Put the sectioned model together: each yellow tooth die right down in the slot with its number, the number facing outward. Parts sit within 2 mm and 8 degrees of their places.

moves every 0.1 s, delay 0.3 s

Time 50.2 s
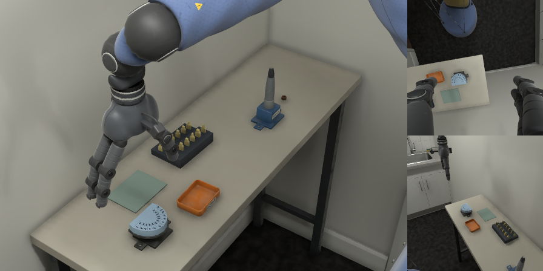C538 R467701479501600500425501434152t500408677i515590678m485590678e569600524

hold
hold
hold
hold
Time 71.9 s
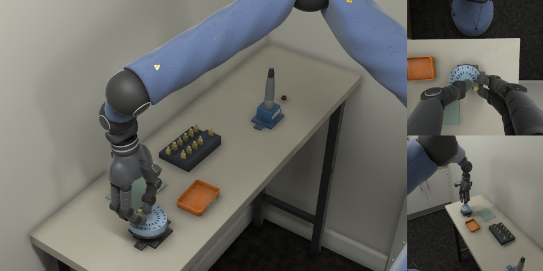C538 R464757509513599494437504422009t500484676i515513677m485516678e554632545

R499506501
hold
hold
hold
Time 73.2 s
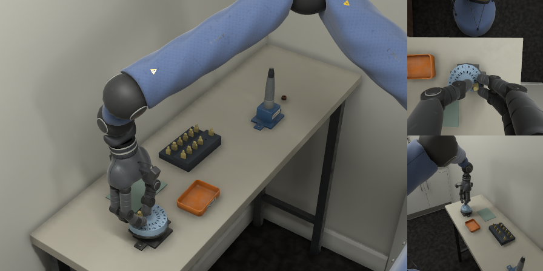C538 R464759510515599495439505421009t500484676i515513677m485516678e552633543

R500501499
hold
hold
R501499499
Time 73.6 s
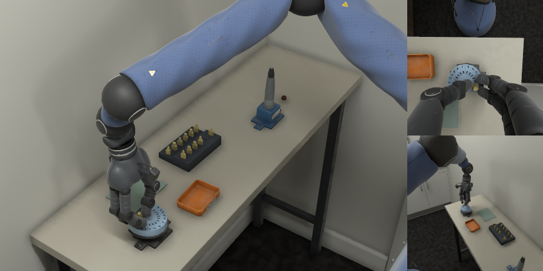C538 R464760510515599495439505421009t500484676i515513677m485516678e552634543

hold
hold
hold
hold
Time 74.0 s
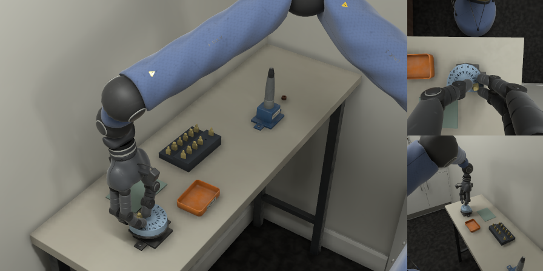C538 R464760510515599495439505421009t500484676i515513677m485516678e552634544

R500500499t500502499m500497499
Rt500501500m500499500
Rt500499500i500501500m500501500
Rt500498500i500503500m500502500
Rt500497500m500502500
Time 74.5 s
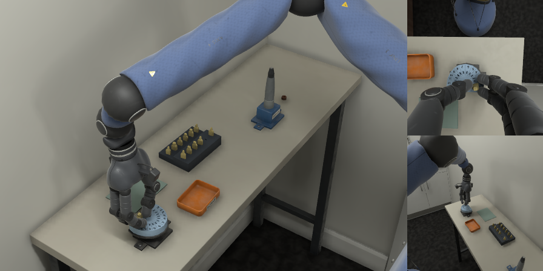C538 R464760510515599495439505421009t500484676i515513677m485516678e552634544

Rt500498500
hold
R501498499i500502501
R501497499t500499500
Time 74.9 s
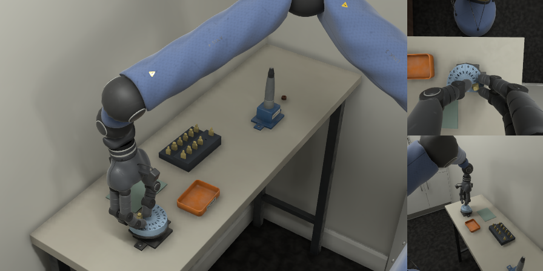C538 R464760510515599495439505421014t500481676i515516677m485518678e552634544

R500495499i500502501
R500492498502500500500
R500490497506501501500
R499489496510502501500i500501500
R497491495513502501500e487486466
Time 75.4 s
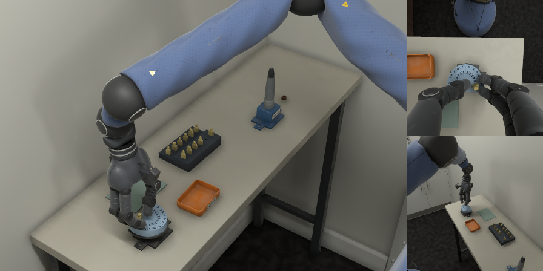C538 R464759510515599495439505421016t500480676i515518678m485519678e552633543

R495495494514502501500
R497498496510502500500
R499499498504501500500
R500499500
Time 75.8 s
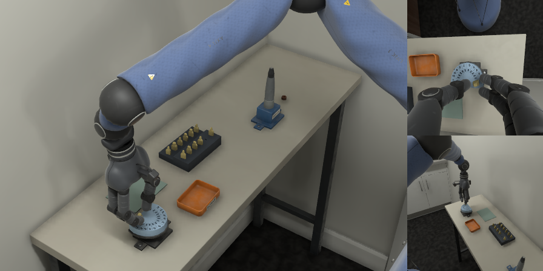C538 R463755509514599510437516424017t500480676i515519678m485519678e548627531

hold
hold
hold
hold
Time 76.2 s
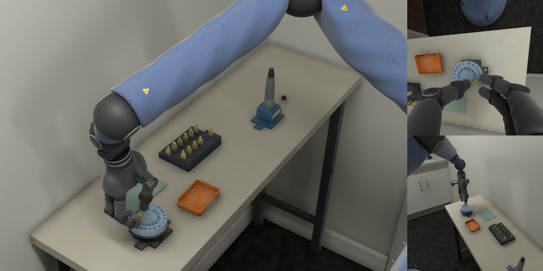C538 R462755509514598515436521426017t500480676i515519678m485519678e547627528

R501499499
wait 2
R498498496
R495497493
R495498493
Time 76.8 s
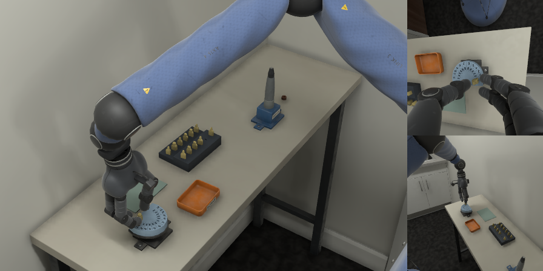C538 R462755509514598515436521426017t500480676i515519678m485519678e547626528

R497499494
R499500496
R500501498
R500502500
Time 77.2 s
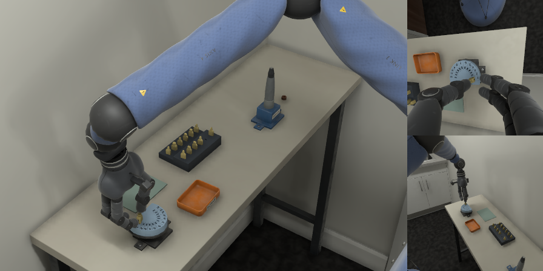C538 R460755507514598515436521426017t500480676i515519678m485519678e546627526

R501503500
R501503499
R501504499
R500505499
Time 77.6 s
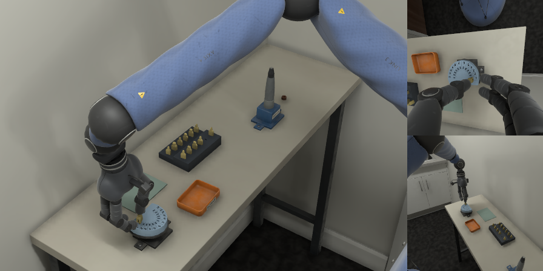C538 R460756507514598515436521426017t500480676i515519678m485519678e545628526

R500507500
R500508500t500500501
R500508499
hold
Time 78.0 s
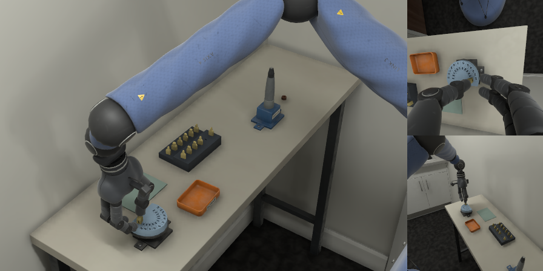C538 R460758507514598516436521426017t500480676i515519678m485519678e544629527

hold
R501491500499501500500t500500501
R502478504499503500500t500503501i500497500m500498500e508489501
R506476518499509500500t500502499i500497499m500497499e513490511
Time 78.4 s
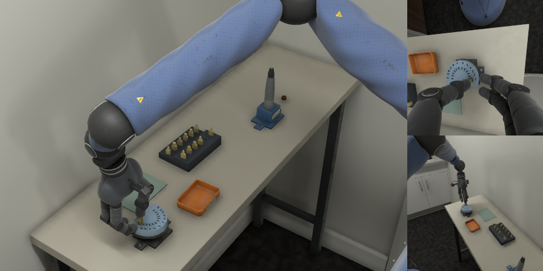C538 R460758507514598516436522426017t500479676i515519678m485519678e544630526

R511482531498515500500t500504498i500496499m500495499e515498523
R513491539498518500500t500501500i500499500m500499500e515505530
R513495542498518500500e515506530
R512497541498518500500e515500522
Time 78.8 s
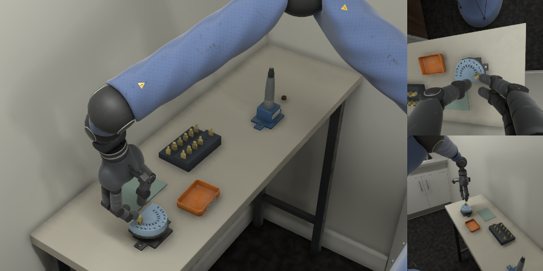C538 R462751514516598512427520435011t500482676i515516677m485516678e549626531

R512498540498518500500e515498519
R513497539499518500500e515504524
R513498540499518500500e515510528
R512500541498518500500e516512528
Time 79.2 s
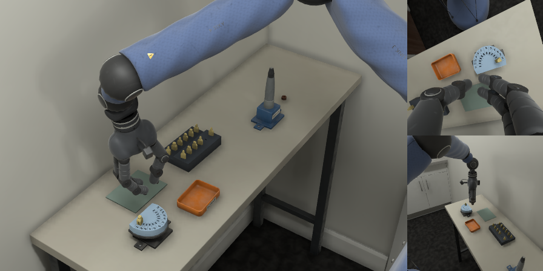C538 R468750532518598504412518457011t500482677i515516678m485516678e557626542

R512499541498518501500e517512528
R513498540499518501500e518511527
R513498539499518501500e517512526
R512499539499518501500e516513524
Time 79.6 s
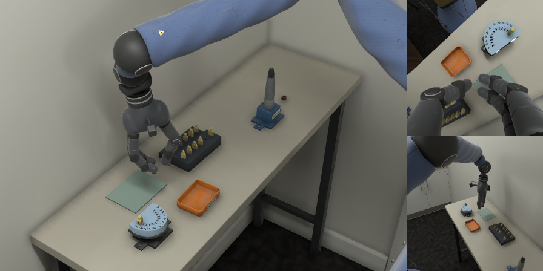C538 R474750550518598496403517482011t500482677i515516678m485516678e565629555

R512499540499518501500e516513523
R512499540499518501500e517513523
R513499540499518501500e518514523
R513500539499518501500e518514521
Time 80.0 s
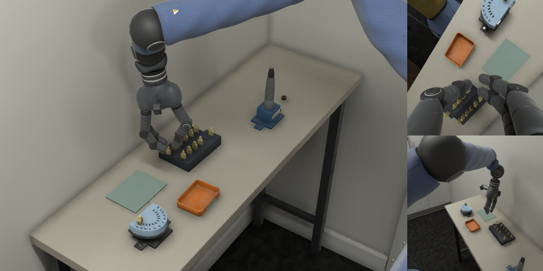C538 R479749568514598490402515509011t500482677i515516678m485516678e575634566

R513501539499518501500
R513504539500518502500
R512508538500518502500
R511513533500517501500
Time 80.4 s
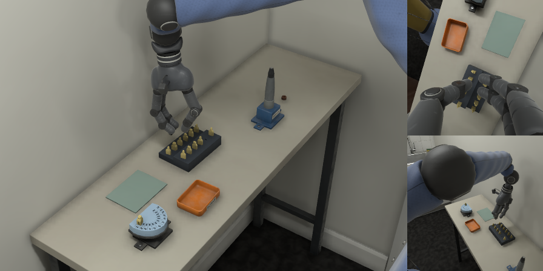C538 R485750586509598484408514535011t500482677i515516678m485516678e584639575

R509518526500515501500
R505521515500511501500e509520514
R502519507500508501500e506516510
R501511500
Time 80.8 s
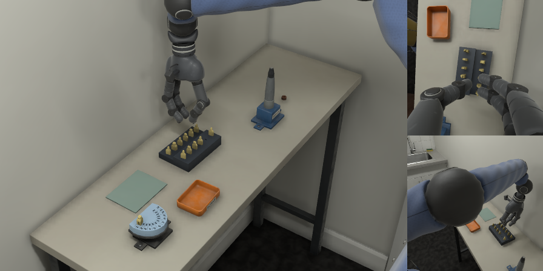C538 R490756601503598482419513558011t500482677i515516678m485516678e592647584

R500502498501501501500
hold
hold
R500505499
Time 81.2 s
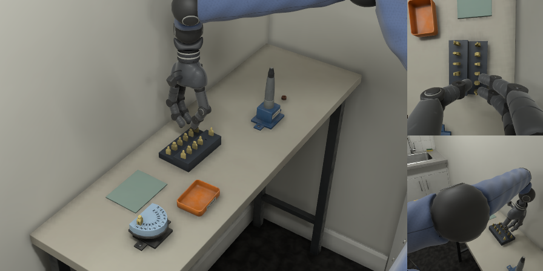C538 R490762603500598482424512563011t500482677i515516678m485516678e595651587

R500511499
R500512499
R500509499
R500507498
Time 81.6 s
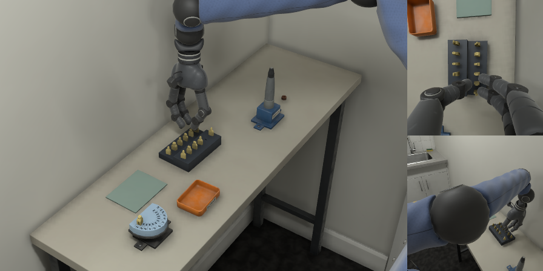C538 R491765603500598482424511563011t500482677i515516678m485516678e595652588

R500506498
R500505498
R500503499
R500502499
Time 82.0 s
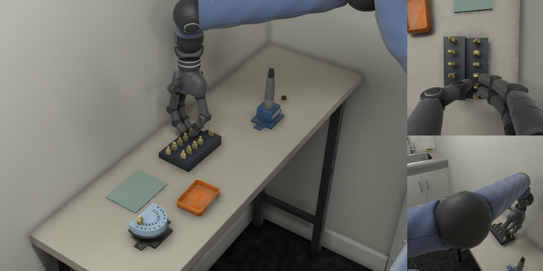C538 R491769603500598482424511563011t500482677i515516678m485516678e595655589

hold
hold
R500499498t500503500i500496500m500496500
Rt500503499i500499499m500498499
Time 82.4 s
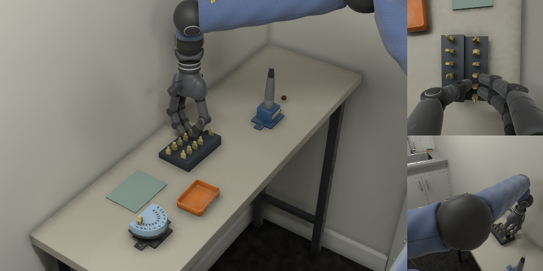C538 R490770603500598482424511563011t500483677i515516678m485516678e594656589

Rt500504498i500498499m500497499
Rt500504498i500498499m500497499
Rt500503499
Rm500496499
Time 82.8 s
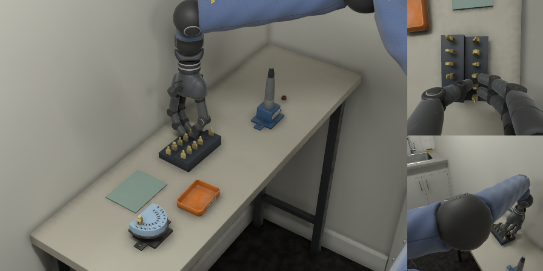C538 R490770603500598482424511563007t500485676i515514677m485515678e594656589

hold
hold
hold
R500498498i500499500m500497499
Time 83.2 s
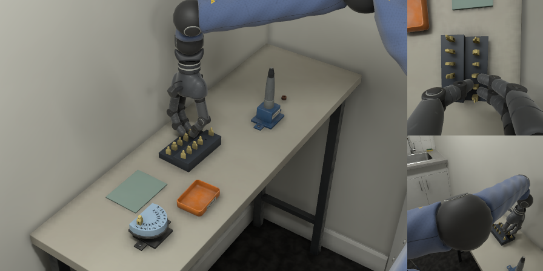C538 R490770603500598483424511563006t500485676i515514677m485515678e594656589

R500496498
R500495498t500502500
R501494498
hold
R500498499
hold
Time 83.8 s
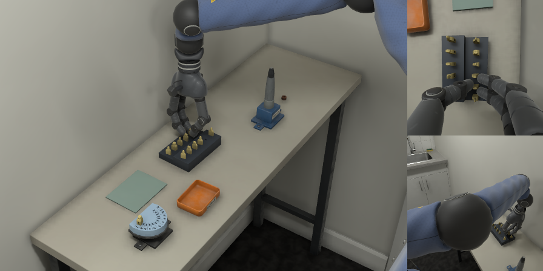C538 R490769603500598483424511563006t500485676i515513677m485515678e595655589

hold
hold
R500496498
R500492498
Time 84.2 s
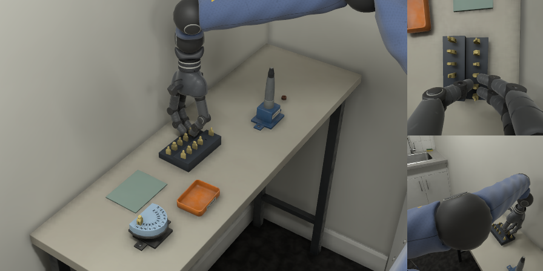C538 R491769603500598482423511563006t500485677i515513677m485515678e595655589

R500485499e496493495
R500478498500499500500
R499469493500492500500
R497464486500484500500
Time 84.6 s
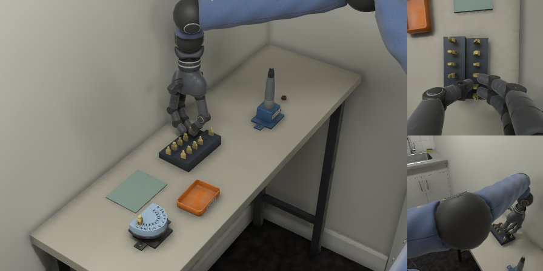C538 R491767603500598482423511563006t500485677i515513677m485515678e595653588

R493466473500478500500
R490474459499474499500e475475474
R488483451499472499500e472478472
R487490448499471499500e472483473
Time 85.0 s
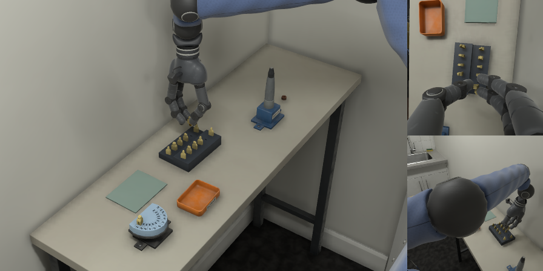C538 R490756600502598482416511554006t500485677i515513677m485515678e593646585

R488497447499472499500e472488474
R487498447498472499500e471489472
R487499447498472499500e471489470
R487498447499472499500e471489468
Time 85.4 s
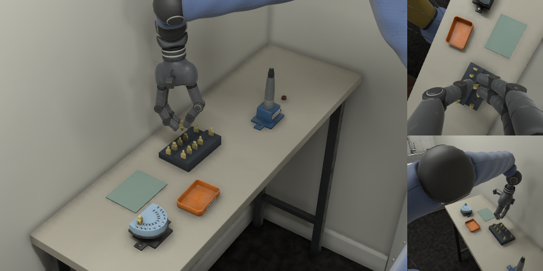C538 R484748578511598484401512510006t500485677i515513677m485515678e581634571

R487498447499472499500e472489466
R488500446499472499500e472490465
R488499447499473499500e473490463
R488499447499473499500t500503499i500499500e473491460
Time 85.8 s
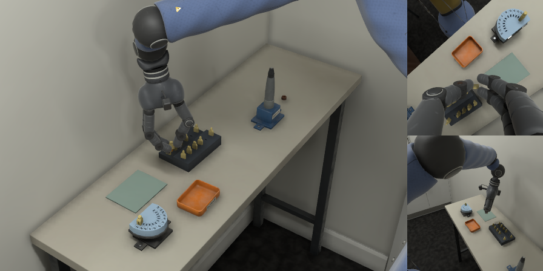C538 R479748559517598487405513473006t500485677i515513677m485515678e572629561

R487500447499472499500m500496499e473491458
R488501447500472499500e474492457
R489503450500474499500i500499500e476494458
R490507454499476499500t500503499
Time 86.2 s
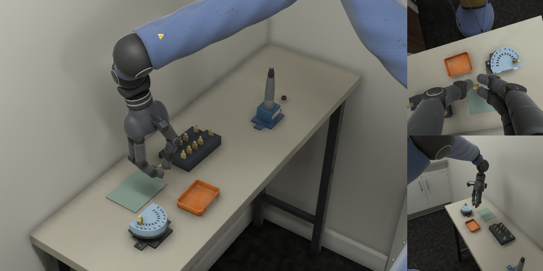C538 R473748536523597494425514436006t500486677i515513677m485515678e561623544

R492512464499480499500e481508477
R495516476500484500500e484515491
R497516489500491500500e489516501
R500514497t500502499e493513505
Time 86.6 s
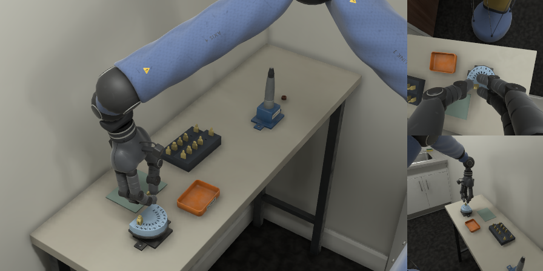C538 R467750513525597504460515410005t500486676i515512677m485515678e549621524

R501507499e497507504
hold
hold
hold
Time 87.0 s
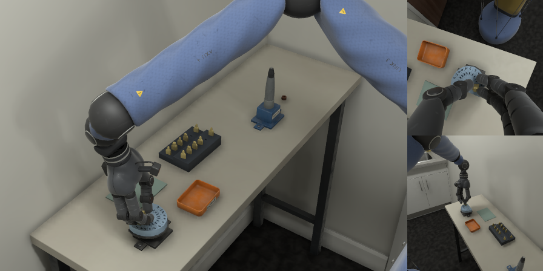C538 R466757509525597507470515406005t500486676i515512677m485515678e545625524

hold
hold
R500500500
R500500501
hold
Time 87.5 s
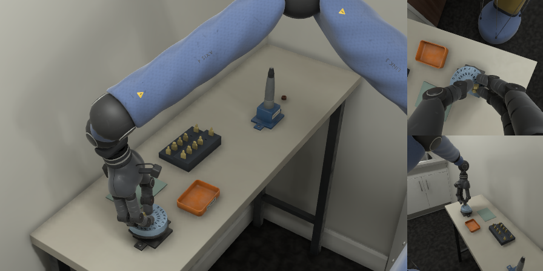C538 R466757509525597507470515406005t500486676i515512677m485515678e546625524

hold
hold
R500499500498498501500
R499500501496496502500
R499501501
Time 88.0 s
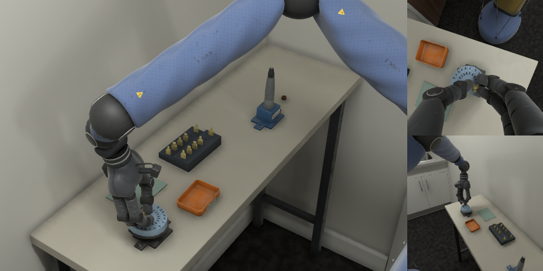C538 R466758509525597507470515406005t500486676i515512677m485515678e545625524

R500501500498499500500
R500501498499500500500
R500501499
R501501499
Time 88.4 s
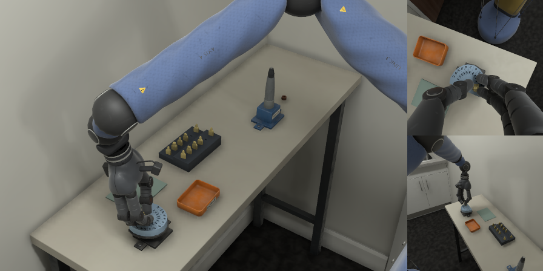C538 R466758510523597504473511404005t500486676i515512677m485515678e547626527

hold
R500500499
hold
hold
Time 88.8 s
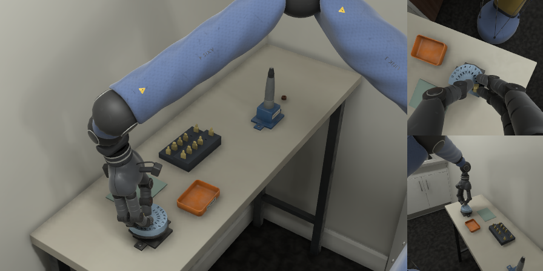C538 R466759510523597503473510404005t500486676i515512677m485515678e547627528

R501499499
hold
hold
hold
